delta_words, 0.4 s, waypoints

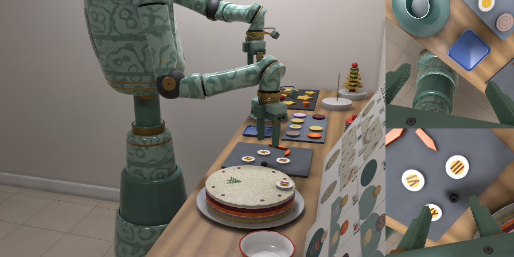R 215 453 1201, 0 100 -1, 52 -1 -86, 56. L 224 319 1569, 0 100 0, 14 0 -99, 110. Base. Camera 1391, -1 32 95, 100 3 0

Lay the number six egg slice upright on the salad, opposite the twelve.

R right 1 down 35 away 71 ccw 3 L right 0 B500500500
